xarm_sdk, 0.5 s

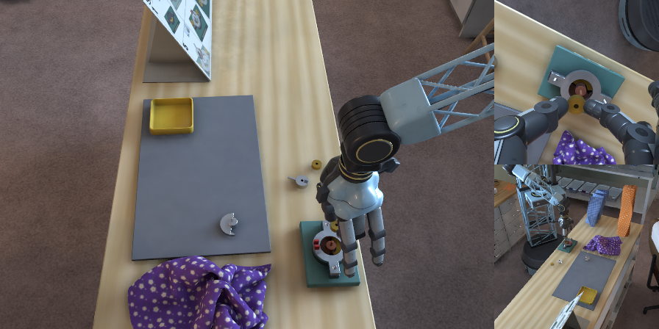R 698 -13 121, 0 0 -100, -86 51 0, 18, tips 0 -22 175, 30 98 175, 0 19 178, -30 95 177. Camera 583 498 952, 33 -51 -80, -83 -56 2
arm.set_servo_cartesian([697.9, -13.3, 121.3, 179.8, 0.2, -120.9])
arm.set_gripper_position(100)
arm.move_thumb(0.0, -22.3, 175.3)
arm.move_index(30.3, 97.7, 175.4)
arm.move_middle(0.0, 18.9, 177.6)
arm.move_ring(-30.3, 94.5, 176.6)

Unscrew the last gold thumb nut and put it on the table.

arm.set_servo_cartesian([740.4, -71.1, 101.3, 179.9, 0.2, -181.2])
arm.set_gripper_position(18)
arm.move_thumb(0.0, -12.8, 172.5)
arm.move_index(30.3, 97.4, 175.6)
arm.move_middle(0.0, 4.3, 172.0)
arm.move_ring(-30.3, 94.5, 176.7)
